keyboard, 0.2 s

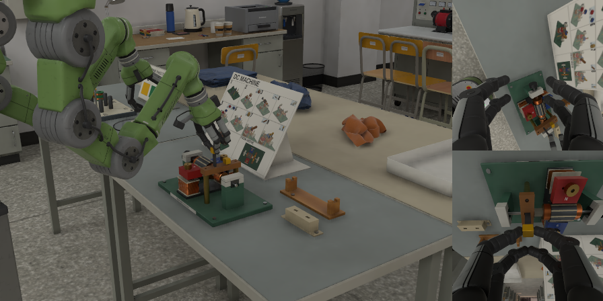R -31 505 1444, 34 91 22, -53 0 85, 13, tips 19 -13 146, 18 16 146, -18 6 143, -18 -5 144. L -239 431 1643, 32 91 26, 90 -38 21, 60, tips 19 38 147, 18 -38 146, -18 -38 146, -18 38 146. Base. Camera 1488, -1 34 94, 100 2 0

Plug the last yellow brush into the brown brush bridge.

R> f7 x13
